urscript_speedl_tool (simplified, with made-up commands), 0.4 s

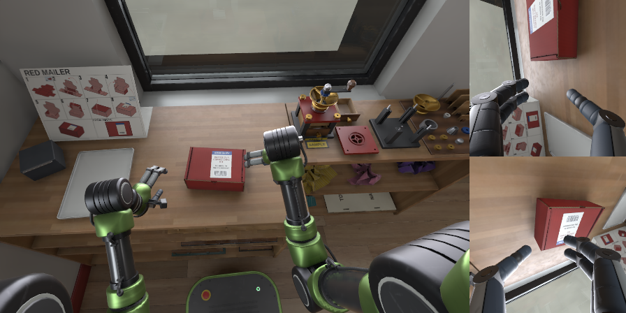R 75 650 394, -44 85 30, -90 -39 -19, 50, tips 0 -34 145, 12 33 147, -12 33 147. L -242 668 330, 20 61 76, -16 79 -59, 59, tips 0 39 145, 12 -38 147, -12 -37 147. Base. Camera 819, 0 84 54, 100 0 0

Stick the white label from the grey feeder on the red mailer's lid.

halt
